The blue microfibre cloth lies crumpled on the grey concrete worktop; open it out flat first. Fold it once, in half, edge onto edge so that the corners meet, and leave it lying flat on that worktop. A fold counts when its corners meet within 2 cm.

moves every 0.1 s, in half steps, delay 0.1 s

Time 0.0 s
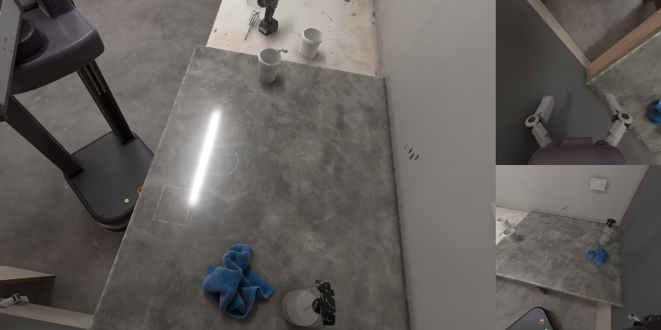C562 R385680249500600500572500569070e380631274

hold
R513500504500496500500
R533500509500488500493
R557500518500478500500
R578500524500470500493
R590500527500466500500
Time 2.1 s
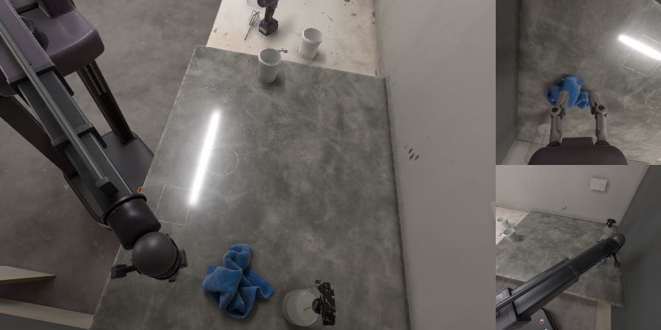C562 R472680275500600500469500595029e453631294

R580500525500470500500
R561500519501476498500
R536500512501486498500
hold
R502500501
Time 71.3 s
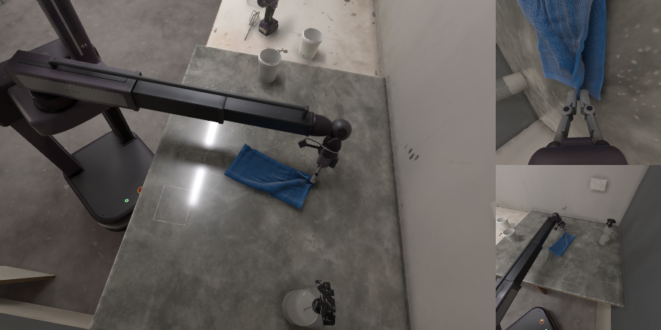C562 R574724358471576442535564568004e564686391

hold
R500498500500500500516
hold
hold
hold
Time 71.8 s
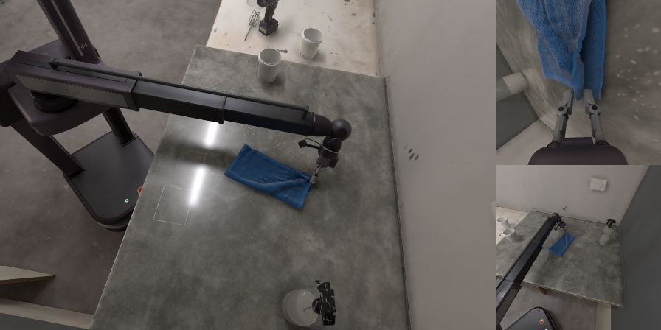C562 R575724358471576442535565568019e564686391

hold
hold
R501500502
R505500512
R512500524
R518500534
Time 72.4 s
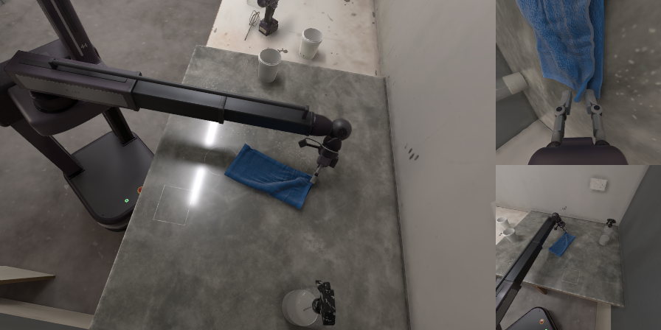C562 R575724359471576442535564568020e564686392

R516500533
R509500519
hold
hold
hold
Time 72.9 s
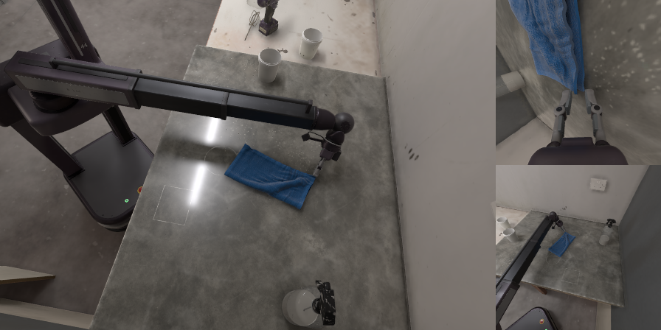C562 R578724365471576442535564568020e567686398

R500494500e500494500
R500480500e500480500
R500462500e500466500
R498448499e501456502
R500442500e503454505
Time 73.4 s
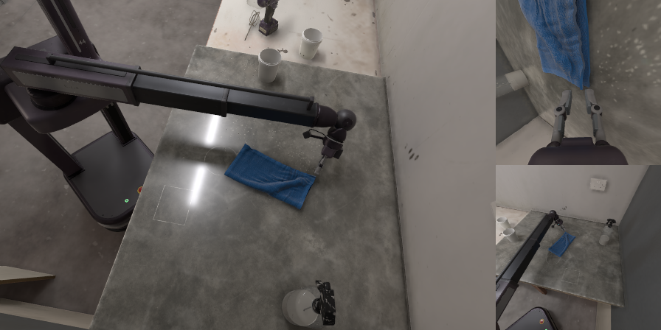C562 R578718365471576442535565568020e567682398

R500444500e503456503
R500448500e502456501
R500456500e499456498
R500472500e499468496
hold
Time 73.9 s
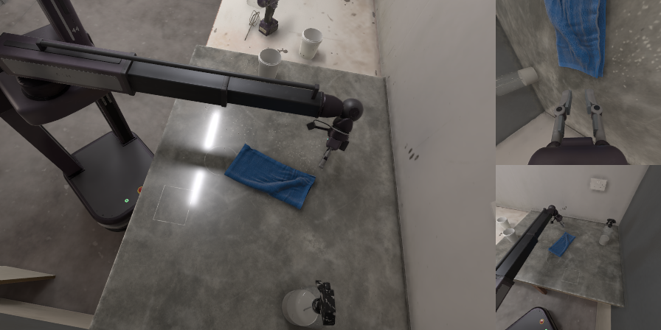C562 R578706366471576442534565568020e567669398

hold
hold
hold
hold
R500504500
R500518500e500518500
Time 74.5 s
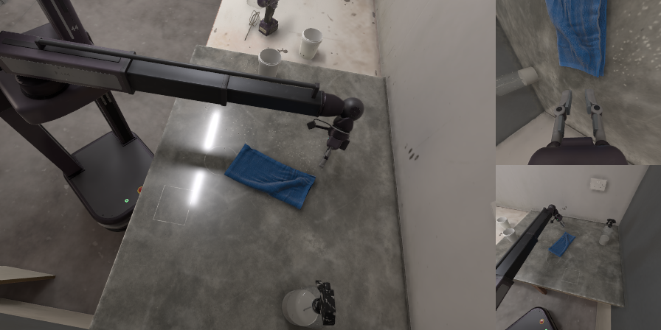C562 R578705365471576442535564568020e567668398

R500534500e500534500
R500542500e500542500
R500538500e500540500
R500526500e500528500
hold
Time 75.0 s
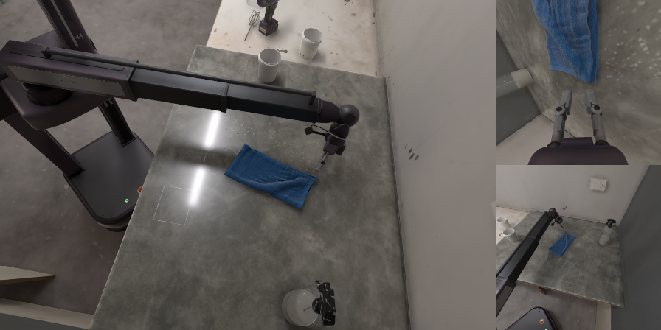C562 R578714365471576442535564568020e567676398

hold
hold
hold
hold
R499508496507500496480
R498518491515500492500
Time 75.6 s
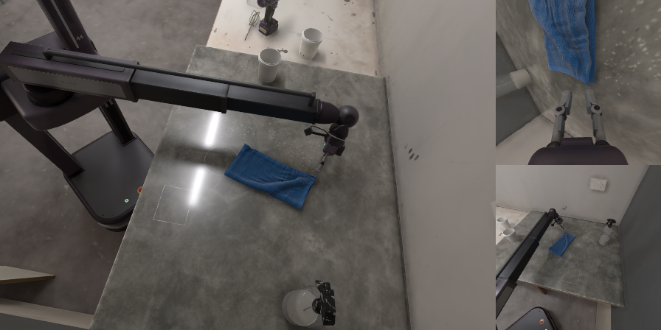C562 R578715366471576442535564568020e567677398

R496526486524500488500
R494530484531500486500
R496530486533500484500
R498526493533500484500
R501522498533500484500
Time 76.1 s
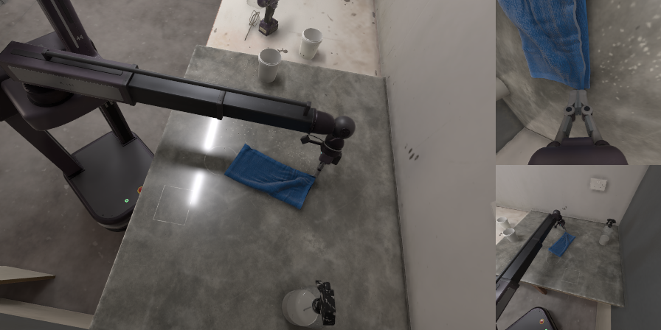C562 R577722362480590462541543580000e562677386

R501518502534500482500
R502514501532500482500
R501510502531500484500
R500506500527500487500
R500502500520500489500
